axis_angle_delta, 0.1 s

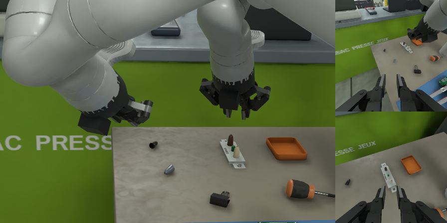R 308 -420 139, -21 -59 -78, -95 32 1, 24. L 521 -234 193, -28 -76 -59, -93 36 -2, 24. Camera 493 597 525, -5 -93 -36, -100 3 5

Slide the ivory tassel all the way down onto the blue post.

right position: 0.0 0.1 0.2; rotation: -0.51 0.73 -0.46 0.4
left position: 0.0 0.0 0.0; rotation: 0.26 -0.66 0.71 0.1; gripper: 2.4
